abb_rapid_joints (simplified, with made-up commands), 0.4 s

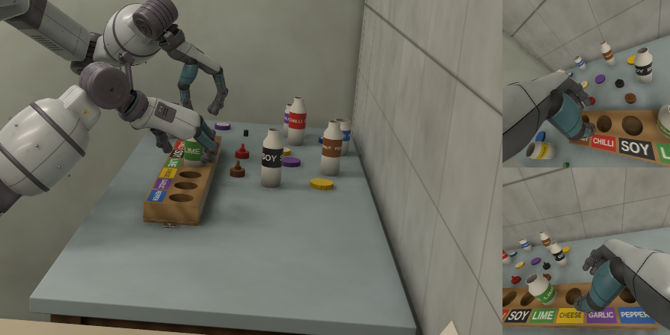R joints 42 13 -26 126 23 -79 58, 633 63 116, 4 66 -75, 100 -7 -1, 67, tips 22 11 154, 34 99 155, 9 99 154. L joints 47 57 -21 134 30 -108 75, 584 359 141, 2 0 -100, -79 -61 -2, 43, tips 21 -26 153, 34 -89 154, 9 -90 155. Torso joints 454. Base. Camera 1040 -1432 554, -17 94 -29, 98 20 7
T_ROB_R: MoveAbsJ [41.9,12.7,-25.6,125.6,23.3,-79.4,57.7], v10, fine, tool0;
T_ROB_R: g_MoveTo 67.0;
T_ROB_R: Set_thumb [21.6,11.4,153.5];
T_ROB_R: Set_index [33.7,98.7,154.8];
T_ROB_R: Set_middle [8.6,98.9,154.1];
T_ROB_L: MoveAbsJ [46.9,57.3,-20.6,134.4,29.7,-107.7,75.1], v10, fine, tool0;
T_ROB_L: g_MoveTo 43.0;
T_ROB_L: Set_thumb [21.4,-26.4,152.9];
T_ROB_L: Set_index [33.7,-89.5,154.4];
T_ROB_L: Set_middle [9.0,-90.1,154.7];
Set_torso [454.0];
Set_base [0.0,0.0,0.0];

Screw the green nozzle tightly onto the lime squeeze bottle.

T_ROB_R: MoveAbsJ [37.7,12.3,-28.9,124.5,23.2,-65.9,64.3], v150, fine, tool0;
T_ROB_R: g_MoveTo 64.9;
T_ROB_R: Set_thumb [21.6,14.9,153.5];
T_ROB_R: Set_index [33.7,100.0,154.8];
T_ROB_R: Set_middle [8.6,100.3,154.5];
T_ROB_L: MoveAbsJ [36.7,62.5,-13.0,130.4,28.3,-107.5,84.9], v300, fine, tool0;
T_ROB_L: g_MoveTo 43.1;
T_ROB_L: Set_thumb [21.6,-26.2,152.9];
T_ROB_L: Set_index [33.8,-89.3,154.5];
T_ROB_L: Set_middle [8.9,-90.0,154.8];
Set_base [0.0,0.1,0.0];
